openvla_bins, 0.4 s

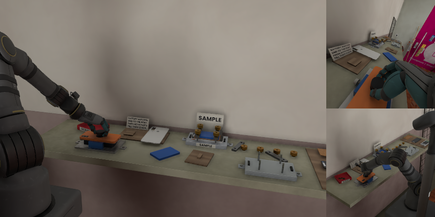R -239 90 1202, 13 71 69, 96 9 -27, 27, tips 12 16 105, 18 57 105, 3 55 105. Base. Camera 512, 2 -95 -30

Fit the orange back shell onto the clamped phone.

128 128 128 128 128 128 118 127 120 129 128 135 129 128 135 129 128 128 128
